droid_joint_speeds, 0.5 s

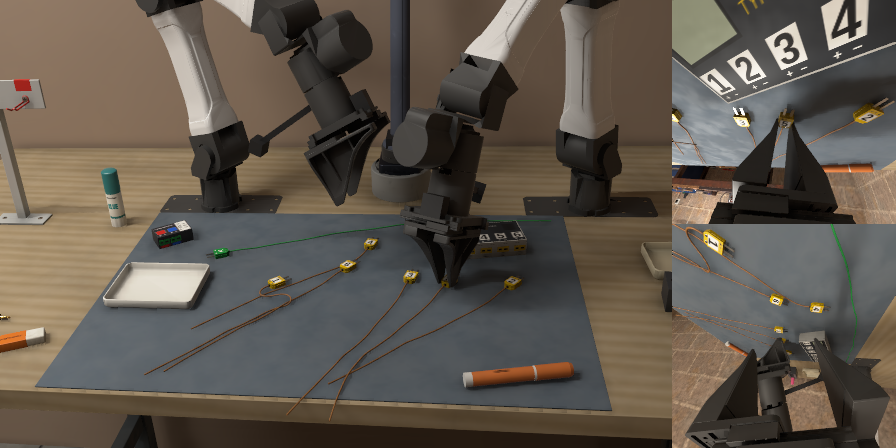R joints 57 -17 126 39 89 -31, 236 -65 105, 28 46 -85, -96 9 -27, 75. L joints 43 6 123 28 96 15, 307 81 14, 35 -18 -92, 44 90 0, 15. Camera 1244 88 585, -88 -14 -46, -13 99 -6

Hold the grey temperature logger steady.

[0.00, 0.00, 0.00, 0.00, 0.00, 0.00, 0.00, -0.01, -0.08, -0.05, 0.24, 0.02, 0.09, 0.94]
